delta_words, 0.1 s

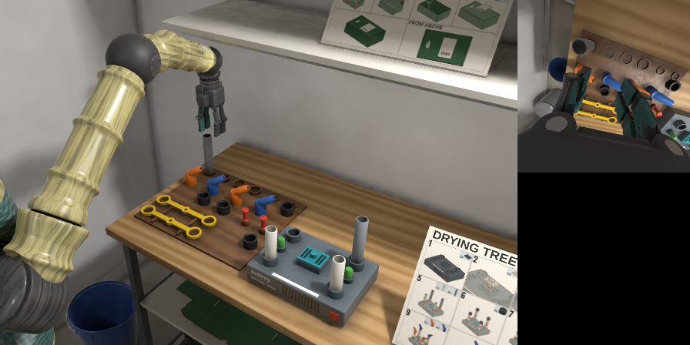R -158 750 1459, 0 100 -2, 83 -1 -56, 52. Camera 988, 0 54 84, 100 0 0

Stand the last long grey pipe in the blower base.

R left 17 down 11 away 45 tipaway 1
